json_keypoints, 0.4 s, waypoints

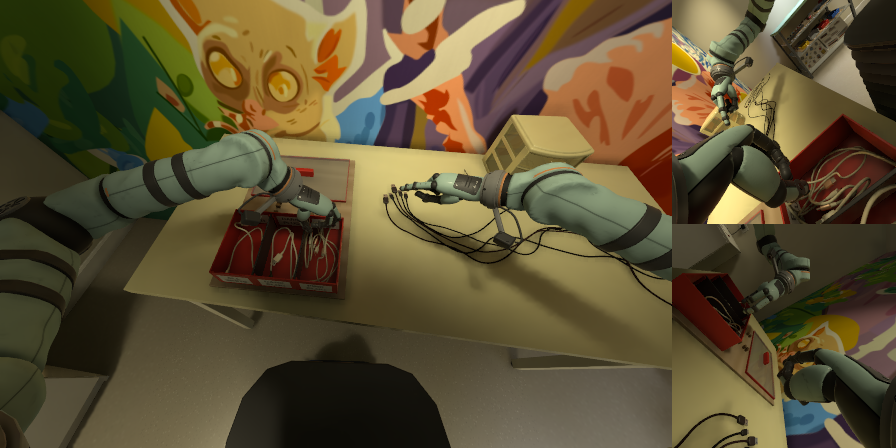R 510 -180 151, 39 25 -88, 34 85 39, 0, tips 27 65 79, 24 92 102, 5 34 54. L 448 46 120, 0 0 -100, -1 100 0, 11, tips 17 -17 105, 17 -27 84, 3 -55 105. Base. Head 2 44. Camera 187 2 533, 55 2 -84, 3 -100 -1
{"right": {"points": [462.8, -210.1, 256.9, 506.5, -188.5, 146.7, 513.3, -171.4, 154.6], "thumb": [27.3, 65.3, 79.5], "index": [24.1, 92.4, 102.4], "middle": [4.5, 33.9, 53.8]}, "left": {"points": [447.4, 45.8, 239.7, 447.4, 61.6, 119.7, 447.8, 30.2, 119.7], "thumb": [17.3, -17.1, 104.5], "index": [16.5, -27.0, 83.9], "middle": [3.2, -55.3, 105.2]}, "base": [0.0, 0.0, 0.000], "head": [0.028, 0.768]}

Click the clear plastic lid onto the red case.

{"right": {"points": [462.8, -210.2, 256.9, 506.5, -188.6, 146.7, 513.3, -171.5, 154.6], "thumb": [27.7, 66.0, 78.9], "index": [24.1, 91.9, 101.6], "middle": [4.5, 33.9, 53.7]}, "left": {"points": [471.5, 58.1, 240.2, 462.4, 73.6, 119.5, 470.0, 29.9, 121.5], "thumb": [12.3, -19.1, 104.5], "index": [17.5, -55.0, 103.9], "middle": [3.2, -59.3, 105.2]}, "base": [0.0, 0.1, 0.000], "head": [0.026, 0.766]}
